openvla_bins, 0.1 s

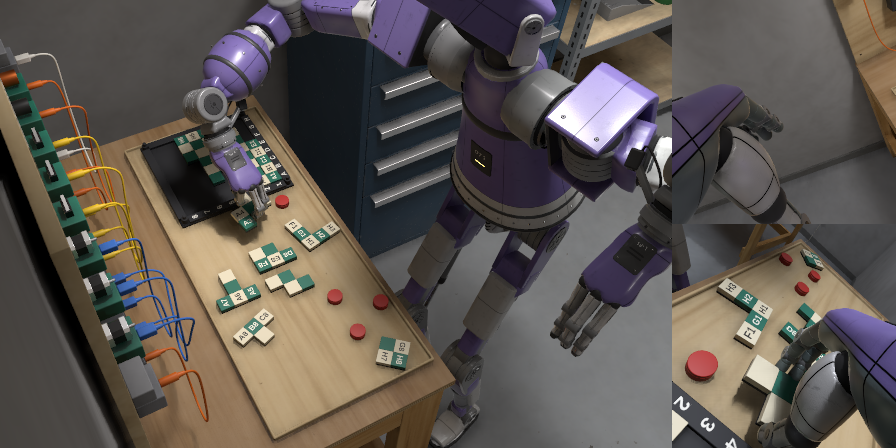R -181 -48 1582, -2 64 77, 63 61 -49, 51, tips 15 14 124, 24 79 125, 7 80 125, -10 42 56. L 328 110 986, -2 63 78, 76 -49 42, 96, tips 15 12 123, 21 -106 124, 4 -106 125, -13 -107 122. Base. Camera 1260, 2 -63 -77

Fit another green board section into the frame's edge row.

124 123 131 128 111 108 95 128 128 128 128 128 128 128 128 128 128 128 128 128 128 128 128 128 128 255 128 128 128 128 128 128 128 128 128 128 128 128 128 128 128
